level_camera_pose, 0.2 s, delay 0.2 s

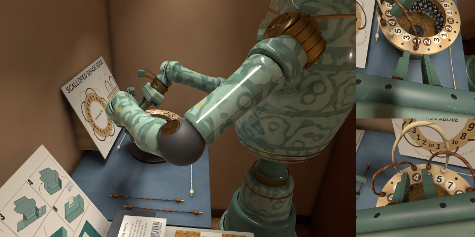R -148 472 955, -64 73 -24, -36 0 93, 24. L -113 475 840, 15 71 69, 97 1 -23, 24. Base. Camera 651, 1 46 89, 100 -3 0
R463618489436573476464500593024 L472619460515571569597501477024 B500500500

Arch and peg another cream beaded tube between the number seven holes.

R463615491438575477459494591024 L473615459510574566598503482024
